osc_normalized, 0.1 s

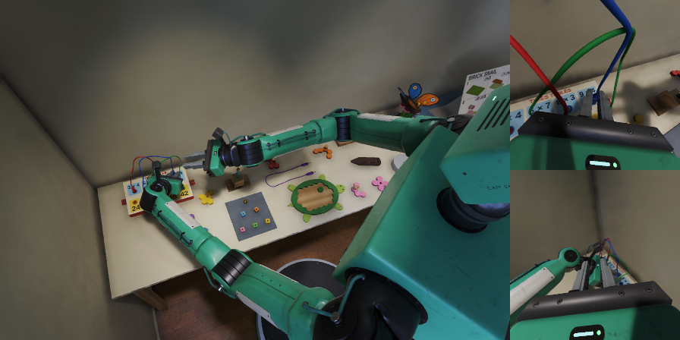R 668 63 300, 76 53 -37, 58 -82 0, 22. L 779 57 97, 39 -71 -59, -88 -48 1, 10. Base. Camera 217 380 1108, 28 -45 -85, -79 -61 6

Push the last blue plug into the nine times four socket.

[0.000, 0.000, 0.000, 0.000, 0.000, 0.000, 0.60, 0.003, 0.000, -0.029, 0.000, 0.000, 0.000, 1.00, 0.000, 0.000, 0.000]
